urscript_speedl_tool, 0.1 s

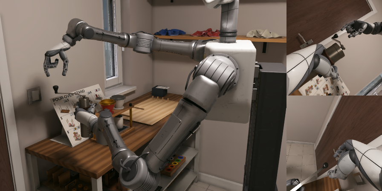R -400 241 1233, -2 100 -6, -94 -4 -35, 33, tips 13 17 134, 16 86 136, 7 47 80, -10 44 71. L -277 397 1264, -4 -21 98, 98 17 7, 0, tips 18 -41 121, 22 -46 100, 6 -33 91, -9 -28 80. Base. Camera 1564, 0 27 96, 100 1 0

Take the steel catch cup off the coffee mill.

speedl(in_tool([-0.078, -0.126, -0.074, -0.30, 0.58, 0.20]), a=5) # right
rq_move(139) # right
set_thumb([0.000, -0.028, 0.000]) # right
set_index([0.000, 0.029, 0.000]) # right
set_middle([0.000, 0.000, 0.000]) # right
set_ring([0.000, 0.000, 0.000]) # right
speedl(in_tool([0.000, 0.000, 0.000, 0.00, 0.00, 0.00]), a=5) # left
rq_move(255) # left
set_thumb([-0.005, 0.008, 0.014]) # left
set_index([0.000, 0.000, 0.000]) # left
set_middle([0.000, 0.000, 0.000]) # left
set_ring([0.000, 0.000, 0.000]) # left
set_base([0.000, 0.000, 0.00])
